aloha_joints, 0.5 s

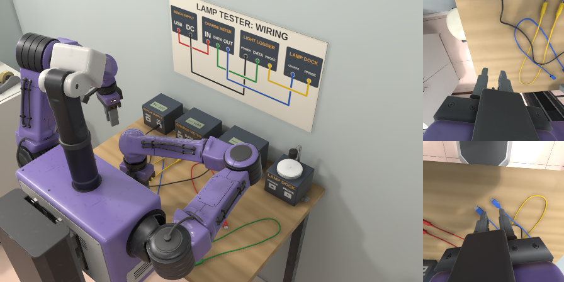R joints 98 3 85 113 -53 -99 -54, 271 92 75, 0 0 -100, -24 97 0, 26. L joints 168 -1 -21 121 23 -57 -27, 405 359 157, 0 -1 -100, -30 -95 1, 26. Torso joints 719. Base. Camera -326 -681 1104, 59 48 -65, 63 -78 0
[2.938, -0.018, -0.359, 2.104, 0.394, -1.003, -0.469, 0.27, 1.719, 0.045, 1.483, 1.979, -0.933, -1.726, -0.938, 0.27, 0.719, 0.000, 0.000, 0.000]

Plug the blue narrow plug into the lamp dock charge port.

[2.939, -0.019, -0.359, 2.104, 0.394, -1.005, -0.468, 0.27, 1.611, 0.017, 1.541, 1.955, -0.952, -1.856, -1.426, 0.27, 0.718, 0.000, 0.000, 0.000]
